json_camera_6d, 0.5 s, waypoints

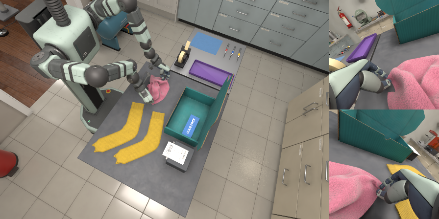R -82 -57 1049, 19 30 94, 51 79 -35, 0, tips 14 32 103, 13 49 104, 5 37 53, -9 36 47. L 2 -209 1130, -2 75 66, -100 5 -9, 0, tips 13 -35 103, 14 -48 104, 5 -37 53, -8 -36 47. Base. Camera 929, 5 -44 -89
{"right": {"position": [-0.082, -0.057, 1.049], "rotation": [0.841, -0.542, 0.001, 0.508, 0.787, -0.350], "gripper": 0.000, "thumb": [0.014, 0.032, 0.103], "index": [0.013, 0.049, 0.104], "middle": [0.005, 0.037, 0.053], "ring": [-0.009, 0.036, 0.047]}, "left": {"position": [0.002, -0.209, 1.130], "rotation": [0.097, 0.660, -0.745, -0.995, 0.046, -0.089], "gripper": 0.000, "thumb": [0.013, -0.035, 0.103], "index": [0.014, -0.048, 0.104], "middle": [0.005, -0.037, 0.053], "ring": [-0.008, -0.036, 0.047]}, "base": [0.000, 0.000, 0.000]}

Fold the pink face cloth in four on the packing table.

{"right": {"position": [-0.080, -0.073, 1.017], "rotation": [0.841, -0.542, 0.001, 0.508, 0.788, -0.349], "gripper": 0.001, "thumb": [0.013, 0.035, 0.102], "index": [0.014, 0.045, 0.103], "middle": [0.005, 0.037, 0.053], "ring": [-0.009, 0.035, 0.048]}, "left": {"position": [0.005, -0.226, 1.096], "rotation": [0.097, 0.661, -0.744, -0.995, 0.046, -0.089], "gripper": 0.000, "thumb": [0.013, -0.037, 0.102], "index": [0.014, -0.045, 0.103], "middle": [0.005, -0.037, 0.054], "ring": [-0.008, -0.036, 0.047]}, "base": [-0.001, 0.000, 0.000]}
